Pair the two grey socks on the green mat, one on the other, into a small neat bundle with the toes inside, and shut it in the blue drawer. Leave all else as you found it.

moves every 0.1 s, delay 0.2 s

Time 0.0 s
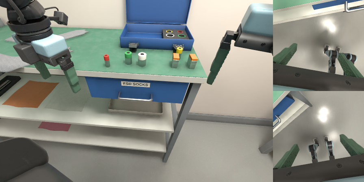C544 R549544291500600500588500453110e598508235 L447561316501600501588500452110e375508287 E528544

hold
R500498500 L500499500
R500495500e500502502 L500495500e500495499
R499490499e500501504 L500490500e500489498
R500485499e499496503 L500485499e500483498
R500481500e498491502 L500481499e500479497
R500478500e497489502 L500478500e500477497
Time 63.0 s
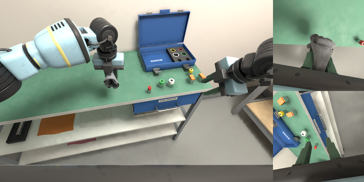C551 R563595329475589537501539408038e635539260 L473606348500600500600500501022e413555300 E500550

B498498499
hold
hold
hold
hold
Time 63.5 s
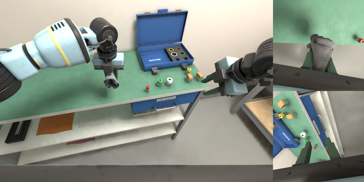C551 R563595329475589537501539408038e636539260 L473606348500600500600500501022e413555300 E500550

hold
R496516502504497502500
R491532505507494504497
R488544506509493505500
R487549508509493506500
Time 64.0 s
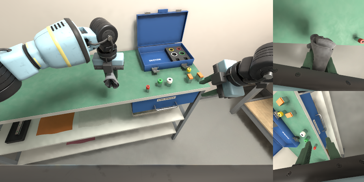C551 R561602330471587540504543410035e636542260 L473606348500600500600500501022e413555300 E500550

R486553508509492506500e495522509
R486553508510492505500
R486552510510492505500
R486551511509492506497
R486552513509493506500
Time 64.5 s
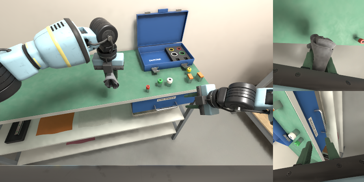C551 R554629335457575549511559420035e632555264 L473605348500600500600500501022e413555300 E500550

R487551514509493505500
R488546512507494504500
R490540512505496503500e481538502
R487532514e479533504
R484525516
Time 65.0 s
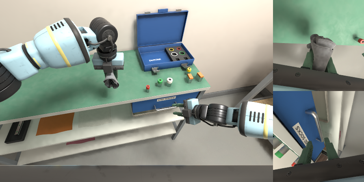C551 R546657343444564553515570430032e623576269 L473605348500600500600500501022e413555300 E500550

R484519516
R487515513
R493509508
hold
R500500500
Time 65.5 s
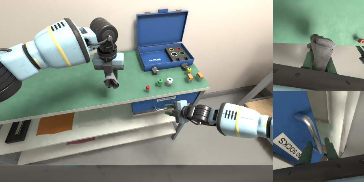C551 R540664349444564553514570430032e613584275 L473606348500600500600500501022e413555300 E500550

R500500500500500500468
hold
hold
hold
hold
